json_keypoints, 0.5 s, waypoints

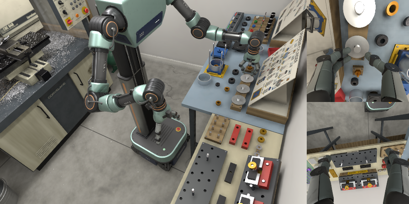R 437 -362 1097, 12 2 -99, 0 100 2, 126, tips 0 -75 146, 12 74 147, -12 74 147. L 575 331 933, -1 0 -100, -99 -11 1, 33, tips 0 26 146, 12 -25 147, -12 -25 147. Base. Camera 784 -760 1866, -47 48 -74, 81 57 -15
{"right": {"points": [423.2, -364.9, 1216.5, 437.4, -435.1, 1095.6, 437.0, -289.0, 1099.0], "thumb": [0.0, -74.9, 145.6], "index": [11.5, 73.6, 146.7], "middle": [-11.5, 73.6, 146.7]}, "left": {"points": [575.8, 331.1, 1053.2, 548.6, 328.5, 933.3, 601.6, 334.2, 933.0], "thumb": [0.0, 25.8, 145.6], "index": [11.5, -24.6, 146.7], "middle": [-11.5, -24.6, 146.8]}, "base": [0.0, 0.0, 0.000]}

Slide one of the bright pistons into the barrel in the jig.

{"right": {"points": [423.5, -364.8, 1216.4, 437.6, -435.1, 1095.6, 437.2, -289.0, 1098.9]}, "left": {"points": [575.7, 331.1, 1017.1, 548.4, 328.5, 897.2, 602.2, 334.3, 897.0], "thumb": [0.0, 25.7, 145.5], "middle": [-11.5, -24.5, 146.8]}, "base": [-0.2, 0.2, 0.000]}
